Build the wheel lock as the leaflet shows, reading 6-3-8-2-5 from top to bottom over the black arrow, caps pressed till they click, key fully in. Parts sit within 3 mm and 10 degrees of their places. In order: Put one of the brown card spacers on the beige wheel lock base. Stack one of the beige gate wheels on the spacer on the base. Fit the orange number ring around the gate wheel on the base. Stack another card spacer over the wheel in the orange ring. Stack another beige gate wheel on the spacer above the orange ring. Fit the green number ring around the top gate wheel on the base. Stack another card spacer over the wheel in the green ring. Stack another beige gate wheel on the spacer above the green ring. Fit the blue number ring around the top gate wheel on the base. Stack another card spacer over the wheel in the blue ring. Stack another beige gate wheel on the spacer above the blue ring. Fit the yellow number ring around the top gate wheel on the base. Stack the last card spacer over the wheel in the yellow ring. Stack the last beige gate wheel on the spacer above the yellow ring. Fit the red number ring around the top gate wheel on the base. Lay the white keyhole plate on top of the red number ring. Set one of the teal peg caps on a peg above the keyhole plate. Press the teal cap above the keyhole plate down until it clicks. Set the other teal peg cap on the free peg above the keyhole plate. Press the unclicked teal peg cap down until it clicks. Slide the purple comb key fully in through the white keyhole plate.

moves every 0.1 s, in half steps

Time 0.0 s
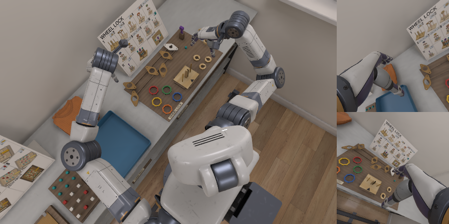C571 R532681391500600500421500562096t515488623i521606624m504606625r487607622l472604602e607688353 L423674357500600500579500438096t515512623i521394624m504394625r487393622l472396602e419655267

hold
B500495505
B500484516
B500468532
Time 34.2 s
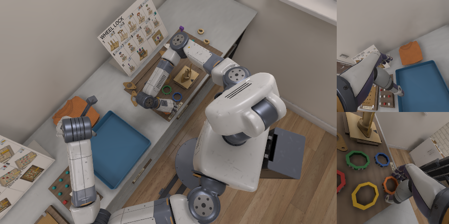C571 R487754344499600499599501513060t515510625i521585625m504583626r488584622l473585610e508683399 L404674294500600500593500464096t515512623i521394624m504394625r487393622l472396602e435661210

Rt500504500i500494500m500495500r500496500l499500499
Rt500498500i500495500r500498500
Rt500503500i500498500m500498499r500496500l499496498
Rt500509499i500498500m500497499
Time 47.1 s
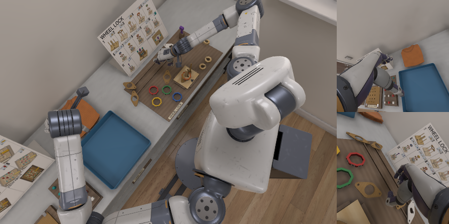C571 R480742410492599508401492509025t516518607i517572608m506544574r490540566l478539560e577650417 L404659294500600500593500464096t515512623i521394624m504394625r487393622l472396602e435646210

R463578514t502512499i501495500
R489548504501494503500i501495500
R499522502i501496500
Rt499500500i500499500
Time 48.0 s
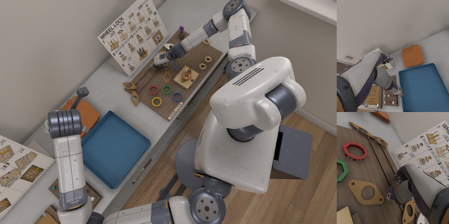C571 R476753412490599508401490501008t517529606i518562607m506544573r490540565l479539559e568656418 L404659294500600500593500464096t515512623i521394624m504394625r487393622l472396602e435646210

Rt500502500i500498500m500500499r500500499l500500499
Rt499501501i499502501m500500502r500500502l500500501
Rt500501501m500500501r500500501l500500501
R501500498
R506500487497502497500
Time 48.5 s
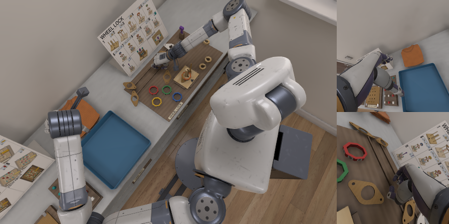C571 R476753412490599508401490501007t518531607i518563608m506543574r490540566l479539559e568656418 L404659294500600500593500464096t515512623i521394624m504394625r487393622l472396602e435646210

R513500475496502494500
R521500459491504490500
R525500450490504487500e499488502
R522506451490504489500
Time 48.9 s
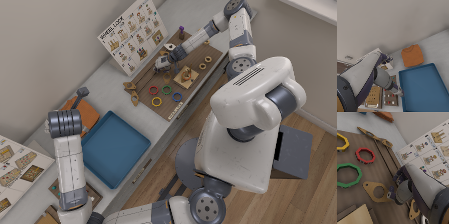C571 R480753404497600503400497504007t518531607i518563608m506543574r490540566l479539559e569655418 L404659294500600500593500464096t515512623i521394624m504394625r487393622l472396602e435646210

R517512462493504490500
R510512478494502493500
R504506491
hold
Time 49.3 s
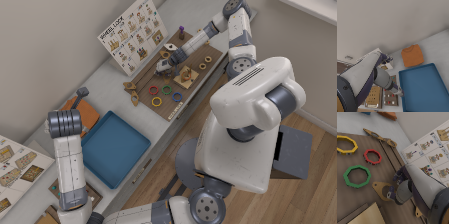C571 R482755400500600500400500505007t518531607i518563608m506543574r490540566l479539559e568654418 L404659294500600500593500464096t515512623i521394624m504394625r487393622l472396602e435646210

hold
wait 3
R498502499
R499506497
R501510498
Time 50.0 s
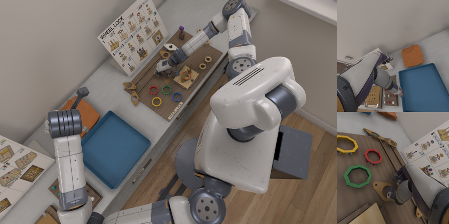C571 R482755400500600500400500505007t518531607i518563608m506543574r490540566l479539559e567655418 L404659294500600500593500464096t515512623i521394624m504394625r487393622l472396602e435646210

R501512498
R500512500499500502500
R500512500
R499510502
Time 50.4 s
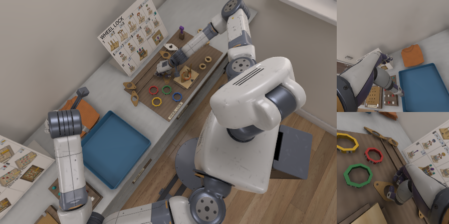C571 R482757400500600500400500505007t518531607i518563608m506543574r490540566l479539559e567656418 L404659294500600500593500464096t515512623i521394624m504394625r487393622l472396602e435646210

R500512500
R500510500
R500508500
R500506500
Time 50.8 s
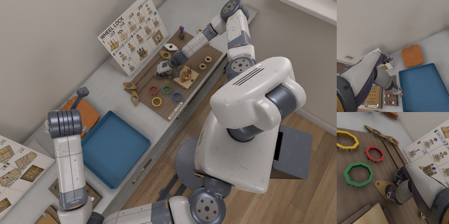C571 R482759400500600500400500505007t518531607i518563608m506543574r490540566l479539559e566657418 L404659294500600500593500464096t515512623i521394624m504394625r487393622l472396602e435646210

R500506500
hold
R500500500
hold
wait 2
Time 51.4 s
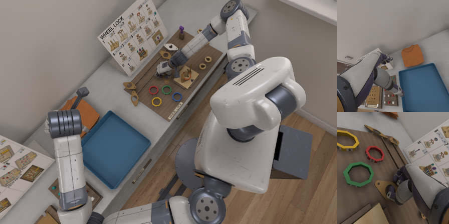C571 R482759400500600500400500505007t518531607i518563608m506543574r490540566l479539559e566657418 L404659294500600500593500464096t515512623i521394624m504394625r487393622l472396602e435646210

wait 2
Rt500505500i501495500
hold
Ri501495500
Ri500495500
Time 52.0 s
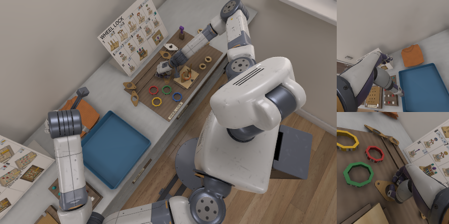C571 R482759400500600500400500505000t518536607i519557608m506543574r490540566l479539559e566657418 L404659294500600500593500464096t515512623i521394624m504394625r487393622l472396602e435646210

Ri500495500
Ri500498500
Rt500500498i500499498m500500499
Rt500503497i501497497m500500497r500500497l500500497
Rl501500497
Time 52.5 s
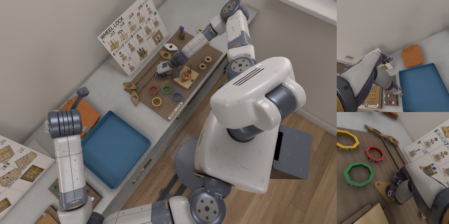C571 R482760400500600500400500505000t518535606i519555607m506543573r490540565l478539559e566657418 L404659294500600500593500464096t515512623i521394624m504394625r487393622l472396602e435646210

Rt501504498i501496499m500500497r500500497
Rt500504498m500500497r500500497l501501498
Rm500500497l501500498
Rt500505498i500495498m500500497r500500497l500500498
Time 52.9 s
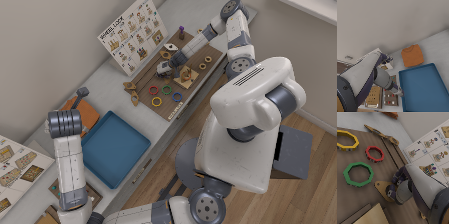C571 R482759400500600500400500505000t518535606i519555608m506544569r490540561l479540555e566657418 L404659294500600500593500464096t515512623i521394624m504394625r487393622l472396602e435646210

Rm500500497r500500497l500500498
hold
Rm500500497r500501497l500501498e508512497
Re518520495
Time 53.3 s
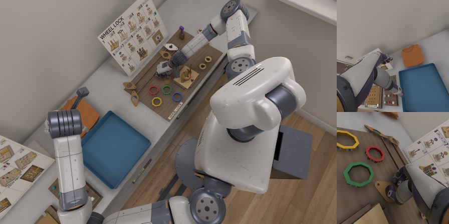C571 R481759400499600500400500505000t518535606i519555608m507544566r490540558l479540553e566658417 L404659294500600500593500464096t515512623i521394624m504394625r487393622l472396602e435646210

Re523526493
Rm500501498r499501499l500501499
Re518522493
Re518520493
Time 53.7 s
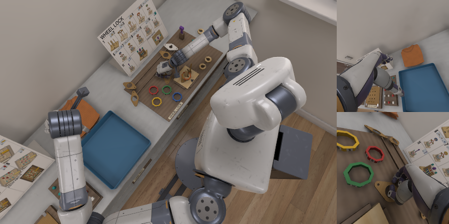C571 R482759400500600500400500505000t518535606i519555608m507544563r490542557l478541552e570661416 L404659294500600500593500464096t515512623i521394624m504394625r487393622l472396602e435646210

Rr500502499e521522492
Re517522492
Re517526490
Re520526489
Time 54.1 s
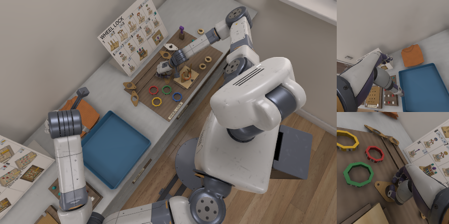C571 R482759400500600500400500505000t518535606i519555608m507545563r490543556l478542551e573666415 L404659294500600500593500464096t515512623i521394624m504394625r487393622l472396602e435646210

Re518526488
Re518526488
Re519528487
Re520532485
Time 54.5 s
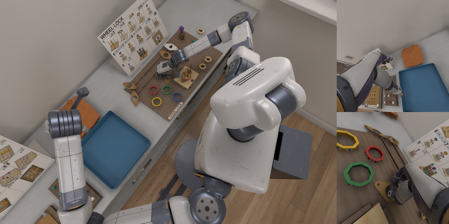C571 R482759400499600499400499505000t518535606i519555608m507545563r490543556l478542551e577671413 L404659294500600500593500464096t515512623i521394624m504394625r487393622l472396602e435646210

Re522536481
Re523540477
Re523546473
Re522550470
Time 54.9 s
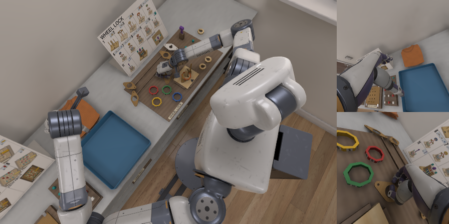C571 R482759400499600499400499505000t518535606i519555608m507545563r490543556l478542551e581678409 L404659294500600500593500464096t515512623i521394624m504394625r487393622l472396602e435646210

Re522554466
Re521560459
Re519566452
Re516570446
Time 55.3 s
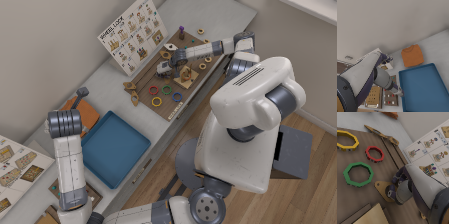C571 R482759400499600499400499505000t518535606i519555608m507545563r490543556l478542551e585689401 L404659294500600500593500464096t515512623i521394624m504394625r487393622l472396602e435646210

Re512572440
R500498500e507552455
R500492500501498498500e503524479
R494484508503486499500
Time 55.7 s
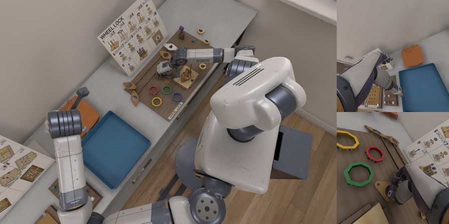C571 R482759400500600499400500505000t518535606i519555608m507545563r490543556l478542551e587698393 L404659294500600500593500464096t515512623i521394624m504394625r487393622l472396602e435646210

R484476521500470500500
R472474538500446500500
R464472552500428500500
R459476563500414500500
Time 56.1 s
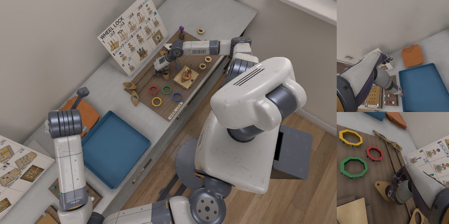C571 R478755406500600500403500475000t518535606i519555608m507545563r490543556l478542551e579692401 L404659294500600500593500464096t515512623i521394624m504394625r487393622l472396602e435646210

R455486567498406499500
R457502557497412501500
R463516545497426501500
R477522527499452502500
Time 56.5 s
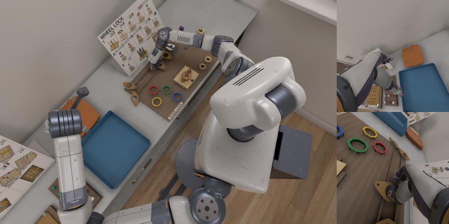C571 R470754417500600499431499428000t518535606i519555608m507545563r490543556l478542551e556693404 L404659294500600500593500464096t515512623i521394624m504394625r487393622l472396602e435646210

R490518513
R499512506502492501500
R502508501
R502506501
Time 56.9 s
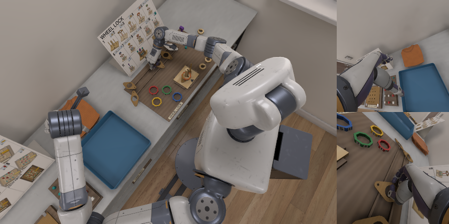C571 R469757418499600499439499421000t518535606i519555608m507545563r490543556l478542551e550694403 L404659294500600500593500464096t515512623i521394624m504394625r487393622l472396602e435646210

R500504500501502498500
hold
hold
hold
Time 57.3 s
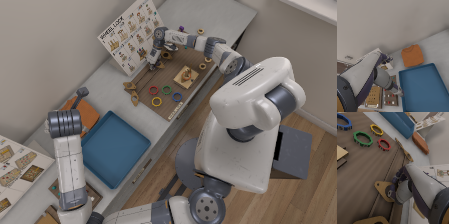C571 R468757418500600499438499421000t518535606i519555608m507545563r490543556l478542551e550694403 L404659294500600500593500464096t515512623i521394624m504394625r487393622l472396602e435646210

Rt501503499i501496498
Rt500501499i500499499
Rt500499500i500501500
Rt500496501i500504500
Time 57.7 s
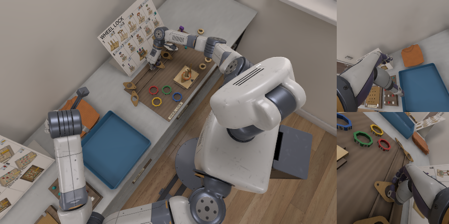C571 R469757418500600499438500421000t518534606i519555608m507545563r490543556l478542551e550694403 L404659294500600500593500464096t515512623i521394624m504394625r487393622l472396602e435646210

Rt500494501i499506500
Rt500497500i499508500m500499505r500498503l500499502
Rm500498507l501498505
Rm500499508r500498507l500499504
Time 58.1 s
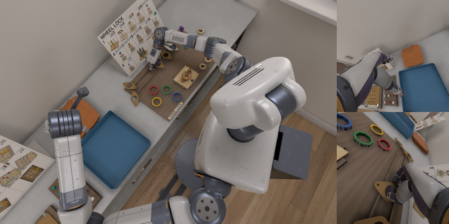C571 R469757418500600499438500421008t518530607i518563608m507543567r490541558l478540553e550694403 L404659294500600500593500464096t515512623i521394624m504394625r487393622l472396602e435646210

Rm500500506r500500504
Rm500501504r500500503l500500502
R500494500r500500502
R498478495500502500500r500500502
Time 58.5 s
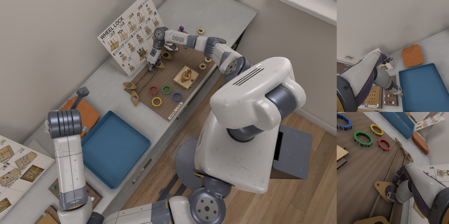C571 R469757418500600499438500421009t518530607i518564608m507544573r490541563l478540557e550694403 L404659294500600500593500464096t515512623i521394624m504394625r487393622l472396602e435646210

R492460483502506501500m500500501r500500502l500500502
R478450455505516498500r500500502
R463450422510528498500
R447466389513540495500r500499501
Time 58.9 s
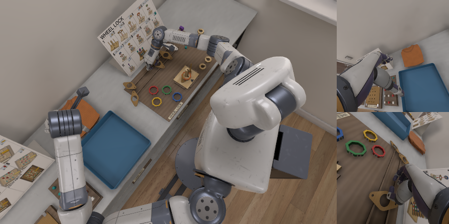C571 R465749411501600503431503428009t518530607i518564608m507543574r490541565l478540559e554693404 L404659294500600500593500464096t515512623i521394624m504394625r487393622l472396602e435646210

R433484365516548494500l501499501
R425500350516554489500
R422502347516558489500
R427508355514556489500
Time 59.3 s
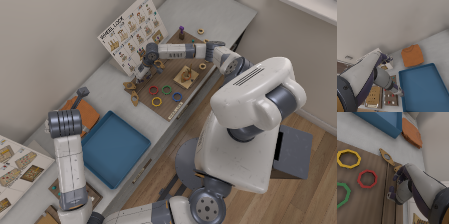C571 R452747385510599511412514454009t518530607i518564608m507543574r490540566l479539560e549699399 L404659294500600500593500464096t515512623i521394624m504394625r487393622l472396602e435646210

R434514372513550490500
R451528404509538491500
R466536434505526494500
R482530466503514497500
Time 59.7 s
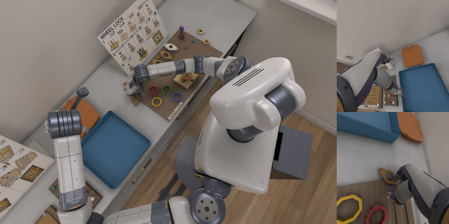C571 R442752365519597513404522480009t518530607i518564608m507543574r490540566l479539560e535707387 L404659294500600500593500464096t515512623i521394624m504394625r487393622l472396602e435646210

hold
hold
hold
hold
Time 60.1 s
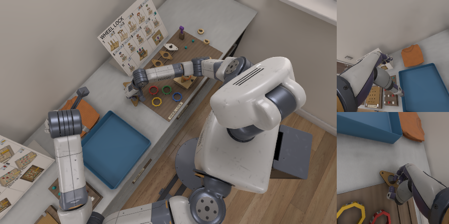C571 R442753364520597514404522483009t518530607i518564608m507543574r490540566l479539560e534708385 L404659294500600500593500464096t515512623i521394624m504394625r487393622l472396602e435646210

hold
hold
R500502500500502500500t500502499i500498499
R500506500t500504498i501495498m500500497r500500497l500500498
R502508501t500501499i500498499m499500500r500501500l500500499
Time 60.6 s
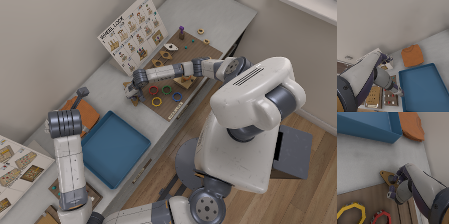C571 R442754364520597514404522483005t518533605i518561607m507543573r490540565l479539559e534708385 L404659294500600500593500464096t515512623i521394624m504394625r487393622l472396602e435646210

R501510503499502497500t500499501i500501501m500500501r500500501l500500501
R501510503m500500502l500500501
R501510503
R502510501
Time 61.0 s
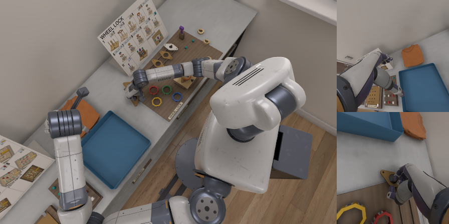C571 R442756364521597513404523484007t518531607i518563608m506543574r490540566l478539560e534708385 L404659294500600500593500464096t515512623i521394624m504394625r487393622l472396602e435646210

R502510501
R502508501
R502506501
R502506501
